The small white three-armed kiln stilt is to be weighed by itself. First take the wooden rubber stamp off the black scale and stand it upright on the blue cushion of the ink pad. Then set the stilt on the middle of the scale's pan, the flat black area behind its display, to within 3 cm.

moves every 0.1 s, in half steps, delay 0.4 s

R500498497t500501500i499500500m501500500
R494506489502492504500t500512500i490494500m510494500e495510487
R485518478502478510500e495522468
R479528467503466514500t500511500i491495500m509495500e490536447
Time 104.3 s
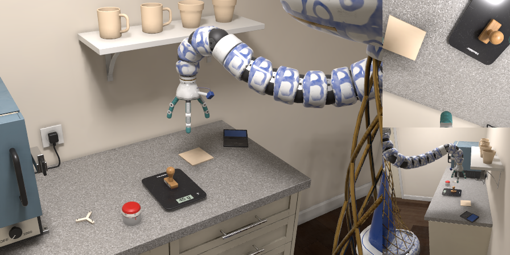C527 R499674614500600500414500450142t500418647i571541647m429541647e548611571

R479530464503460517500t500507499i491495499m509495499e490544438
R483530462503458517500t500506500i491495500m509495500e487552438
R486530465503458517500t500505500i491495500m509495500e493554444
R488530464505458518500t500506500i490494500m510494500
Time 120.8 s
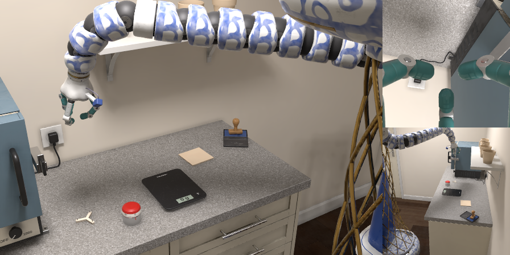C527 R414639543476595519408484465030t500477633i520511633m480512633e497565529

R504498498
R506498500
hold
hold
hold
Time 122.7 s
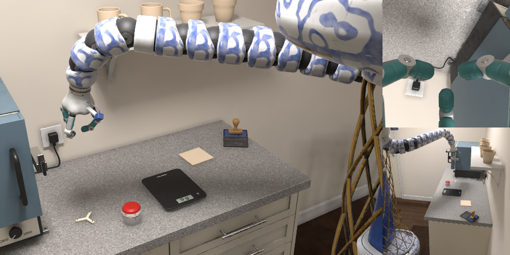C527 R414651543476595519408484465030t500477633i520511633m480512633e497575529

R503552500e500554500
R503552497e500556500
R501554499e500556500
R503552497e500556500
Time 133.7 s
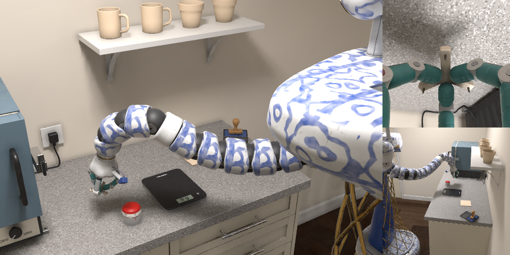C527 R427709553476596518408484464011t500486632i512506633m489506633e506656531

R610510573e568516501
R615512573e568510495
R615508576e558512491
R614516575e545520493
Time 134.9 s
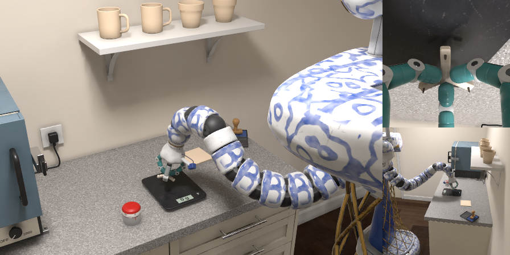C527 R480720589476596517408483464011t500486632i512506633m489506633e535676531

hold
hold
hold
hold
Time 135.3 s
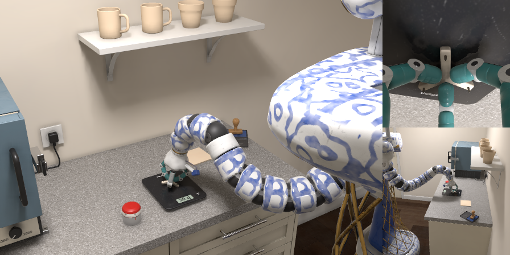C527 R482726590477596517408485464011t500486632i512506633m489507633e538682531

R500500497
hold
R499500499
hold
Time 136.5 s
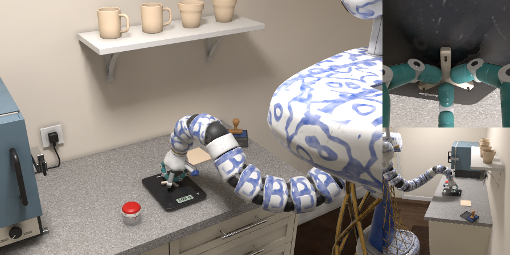C527 R482727590477596517408485464011t500486632i512506633m489507633e538682531

R501512499t500501500i492499496m509497493
R501498499
Rm511497492
Rt500502499
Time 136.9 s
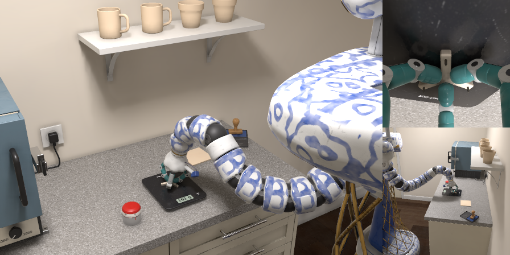C527 R482728590477596517408485464011t500486632i512507632m488507633e538683531

hold
hold
hold
Ri494499497m509498494
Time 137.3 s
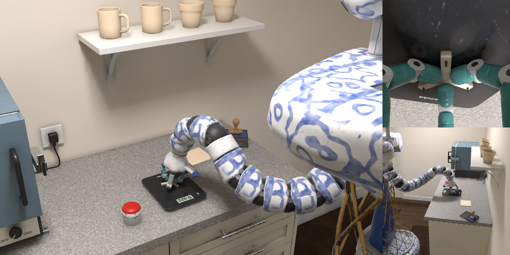C527 R482728590477596517408485464012t500486632i511507632m488506633e538683531

R501496499t500501500i498500499m504499498
Rt500499500i501500500m499500500
R500494497t500497500i503502500m497502500
Rt500494500i504503500m495503500
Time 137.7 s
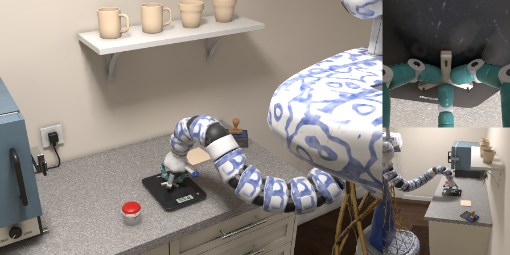C527 R482728590477596517408485464012t500486632i511507632m488507633e538683531

R500494497t500485500i513508500m486508500
R501490499t500482506i522513512m478513511
R501484499t500479512i518510512m482511511
R501470499i513507510m487508510e496474499
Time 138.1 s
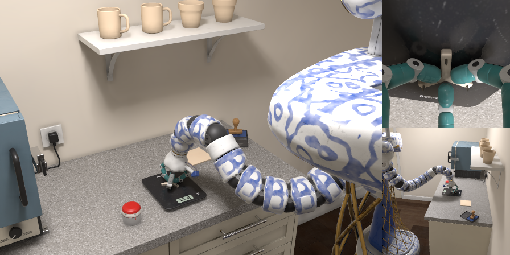C527 R482727590477596517408485464015t500484633i513508632m487507633e538683531

R501456496i510505506m494504504
R508436491501500501500t500495503i506503503
R517416485504500504500t500498501i503501502e492448471
R525406479504500504500t500500499e499436458
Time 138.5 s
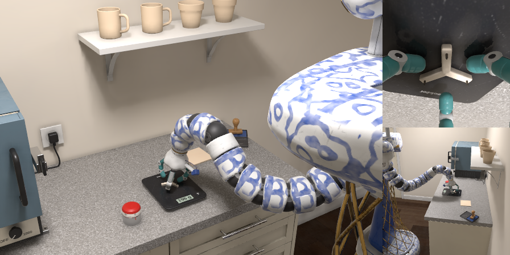C527 R482725590477596517408484464057t500464641i530518641m467519643e537682531

R529404475504500504500t500499500e500424450
R530416476504500504500e506428453
R525428479e506438462
R515456487501500501500
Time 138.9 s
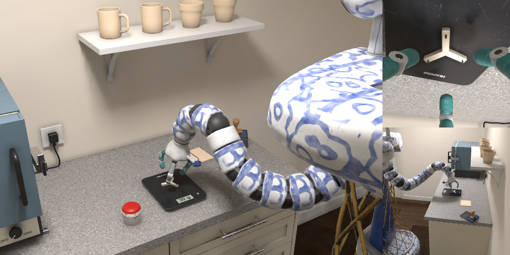C527 R484714589475595519408483463070t500457646i538522646m463522645e536675528

hold
hold
hold
hold
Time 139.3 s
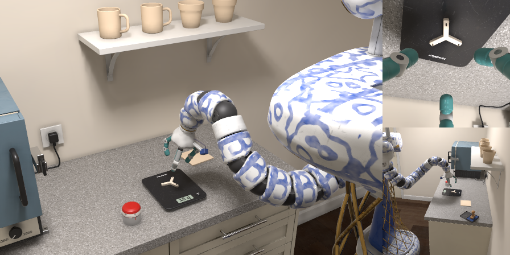C527 R488700586473594521409482463070t500457646i538521646m463522645e537662520

hold
hold
hold
hold
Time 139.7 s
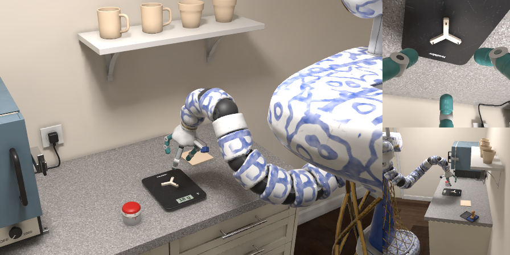C527 R489698585472594521409481463071t500457646i538521646m463522645e537660519

hold
hold
hold
hold
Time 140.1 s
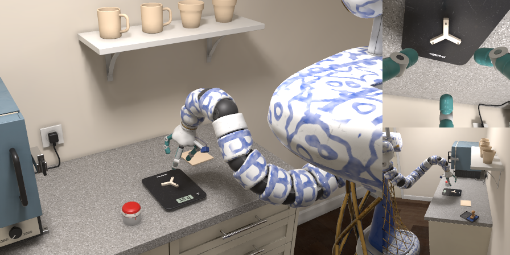C527 R489698585473594521409482463071t500457646i538521646m463522645e537660519

hold
hold
hold
hold
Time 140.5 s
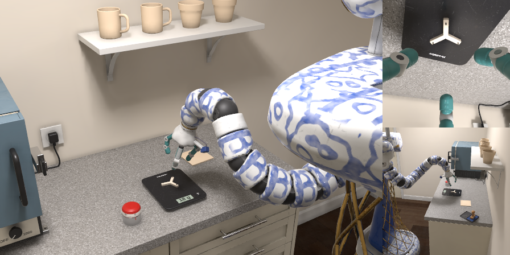C527 R489698585473594521409481463071t500457646i538521646m463522645e537660519

done
